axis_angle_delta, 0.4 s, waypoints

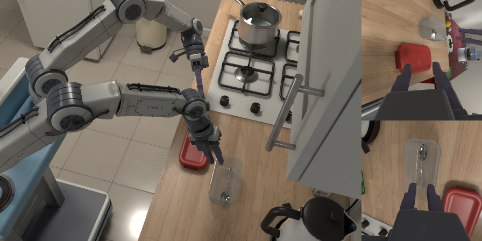R 847 105 143, 38 0 -93, -93 -1 -38, 18. L 743 360 128, 38 -78 -49, 1 -53 85, 36. Camera 855 -478 1056, -13 60 -79, 96 26 4

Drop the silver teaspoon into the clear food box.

right position: -0.4 0.0 1.0; rotation: -0.14 0.92 -0.38 0.3
left position: 0.0 0.0 0.0
